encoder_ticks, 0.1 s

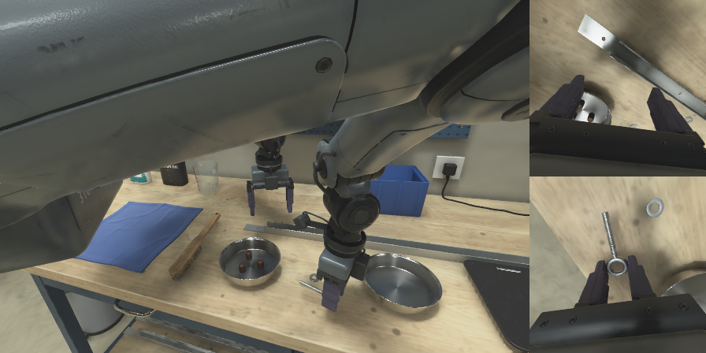R joints 107 21 -128 105 -52 10 -138, 448 -104 46, -4 7 -100, 77 64 1, 31. L joints 106 36 -115 118 -71 5 68, 413 169 101, 0 0 -100, 98 -20 0, 93. Torso joints 469. Base. Camera 232 -416 452, 26 89 -38, 95 -30 -5
3261,2286,592,3239,1455,2165,477,31,3254,2460,741,3390,1244,2101,2823,93,469,0,0,2048

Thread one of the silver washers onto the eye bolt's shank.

3273,2351,616,3225,1470,2253,466,1,3251,2405,735,3359,1263,2108,2778,54,469,0,0,2048
